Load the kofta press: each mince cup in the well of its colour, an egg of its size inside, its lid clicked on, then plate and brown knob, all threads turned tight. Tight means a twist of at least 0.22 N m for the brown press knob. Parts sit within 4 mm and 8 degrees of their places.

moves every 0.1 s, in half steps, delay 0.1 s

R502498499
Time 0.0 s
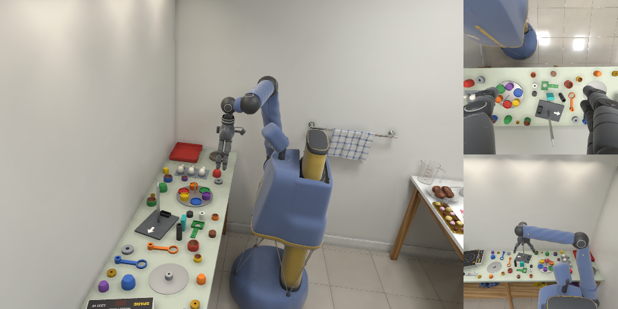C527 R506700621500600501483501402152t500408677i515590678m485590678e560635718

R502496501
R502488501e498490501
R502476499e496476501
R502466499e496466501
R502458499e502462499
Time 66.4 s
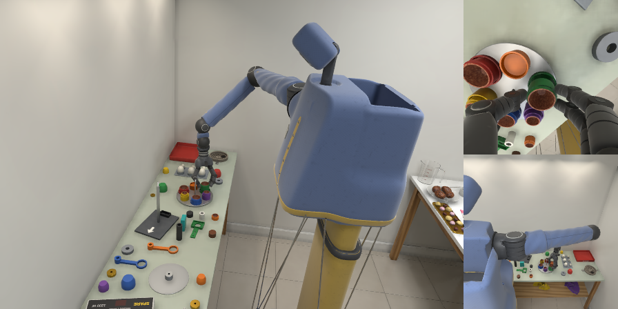C527 R481788696509598480592500540049t500464677i515535678m485536678e547628743

R501520497
R502506499
hold
hold
R502496499500500500500
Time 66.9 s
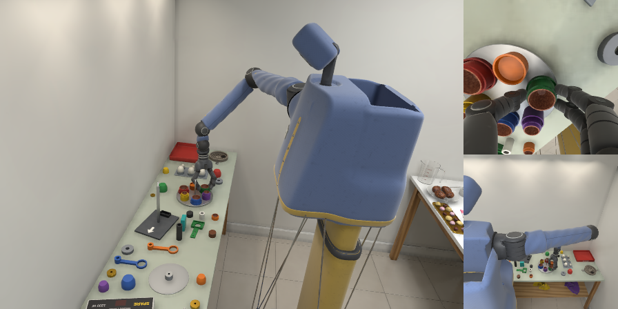C527 R481792696509598480592500540049t500464677i515535677m485535678e544630742

hold
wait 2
Rt500507498m500494499
Rt500503500i500498500m500498500
Rt500499500i500501500m500501500
Rt500498500i500502500m500502500
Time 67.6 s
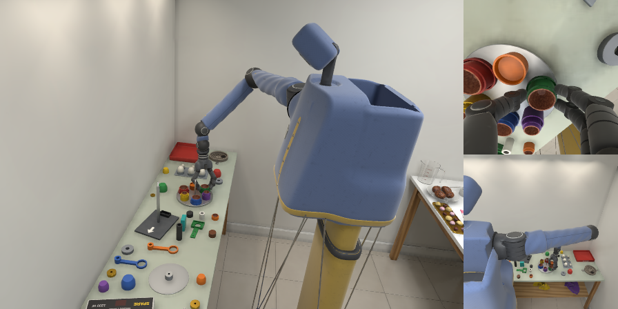C527 R481792696509598480592499540049t500464676i515535678m485536678e544630742

Rt500497500i500503500m500503500
Rt500497500i500504500m500504500
Rt500497500i500502500m500503500
Ri500502500
hold
R503482496t500499500
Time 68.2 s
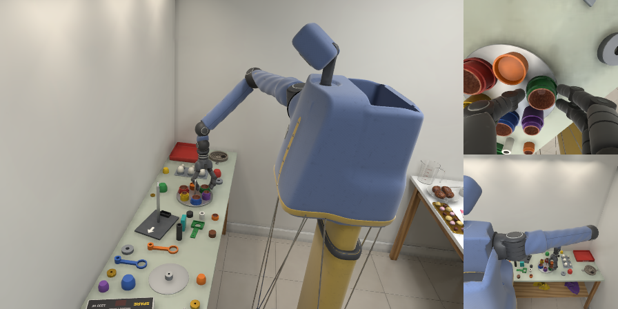C527 R481792696509598480592500540058t500459677i515539678m485540678e544630743

R504460495
R510430490501498502500
R520408478501496502500
R532412459504492503500
R542428438505486502500
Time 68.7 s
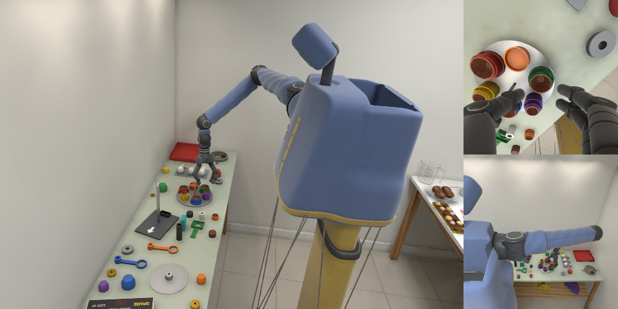C527 R483778694508598481591500542059t500458677i515540678m485540678e553626745

R546458418508484502500
R542486402508482502500e468502492
R534500392509480504500e442504486
R526500390509480504500e428510480
R523500392507480505500e420512475
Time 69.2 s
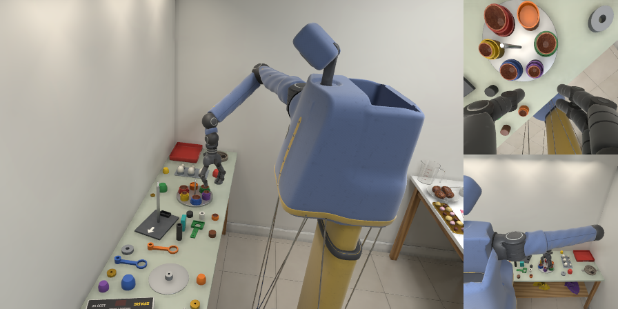C527 R493769671506599490583500555060t500458677i515540678m485540678e551624745

R519500389507480505500
R516514396507482505500
R517536402506484506500
R517550418506486506500
R514554435505488504500
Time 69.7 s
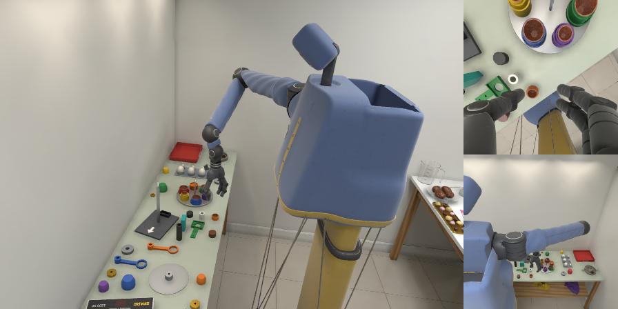C527 R498773643502600498572500569060t500458677i515540678m485540678e524631734

R511540458502492504500e459532470
R510522476e483516486
R508508489498498501500
R504500495
R501496497500500500500
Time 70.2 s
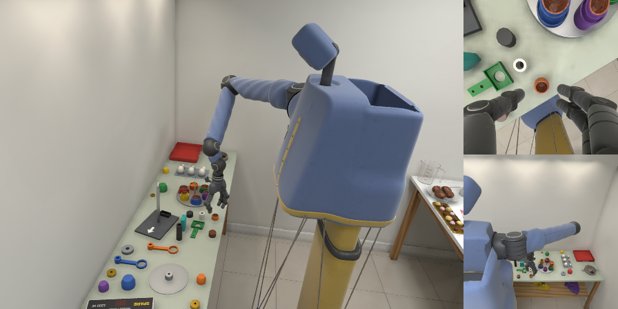C527 R500783633500600500568500574060t500458677i515540678m485540678e511639725

hold
hold
R502498499
hold
hold
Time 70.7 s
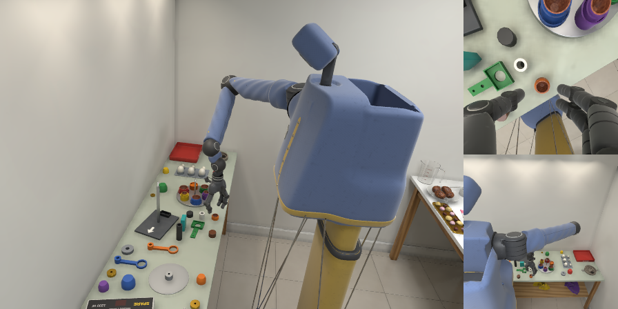C527 R500783633500600500568500574060t500458677i515540678m485540678e511639725

R504522500t500503500i500498500m500497500
R504546500t500505500i500496500m500495500
R503554501501500502500t500505500i500496500m500495500e511538499
R502548499t500504500i500496500m500496500e522546502
R502532499t500503499i500498500m500497499e521532505
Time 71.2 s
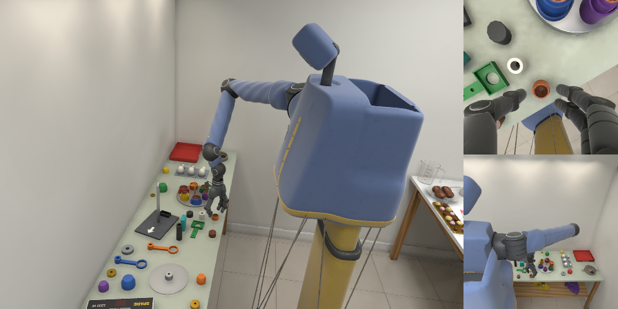C527 R500791633500600500568500574052t500462677i515537678m485537678e511645724

R502514499t500501500i500498500m500498500
R501502497m500499500
hold
hold
Rt500504500i500496500m500496500
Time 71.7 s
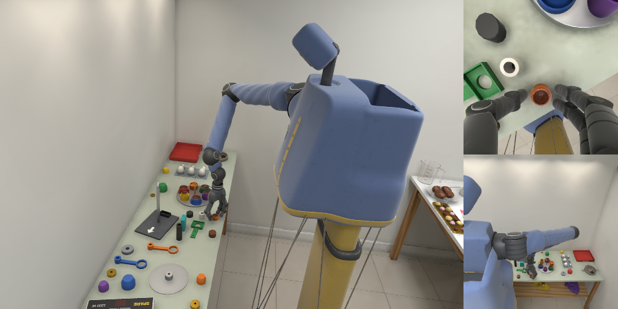C527 R500797633500600500568500574048t500464677i515534678m485534678e513649724

Rt500505500m500495500
Rt500505500i500496500m500495500
Rt500505500i500496500m500495500
Rt500505500i500496500m500495500
Rt500505500i500496500m500495500
Rt500500499i500496500m500500499
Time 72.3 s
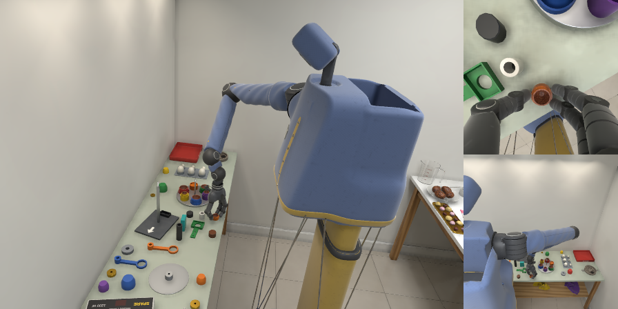C527 R500796633500600500568500574034t500471677i515528678m485528678e513649724

Rt500499500i500500501
Rt500504499i500499500m500497499
Rt500508498i500498499m500494499
R503494496i500497499m500495500
R503474496t500505499
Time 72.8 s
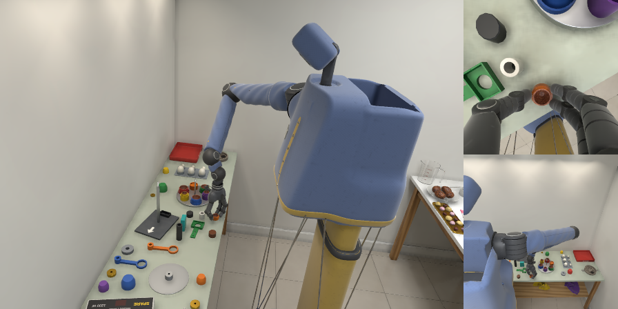C527 R500796633500600500568500574032t500472677i515527678m485527678e513649724

R503450501m500495499
R501426511500498500500
R502408524500494500500i500496499
R499408544502490499500t500506498m500494498
R495416562502488499500t500507498i500495499e573434549
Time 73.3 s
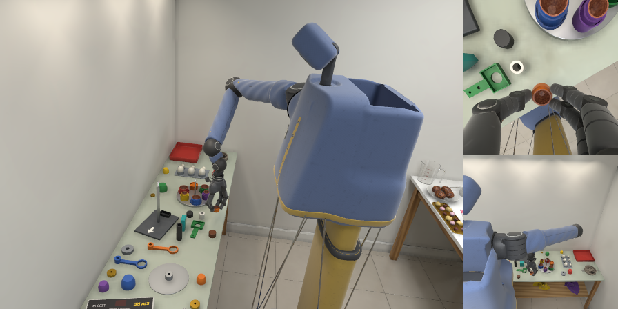C527 R500781636499600500566501575032t500473677i515527678m485527678e518641730

R487438580502484499500
R480458593502482499500
R474474599499482498500
R469482597500480500500
R460484597502480499500
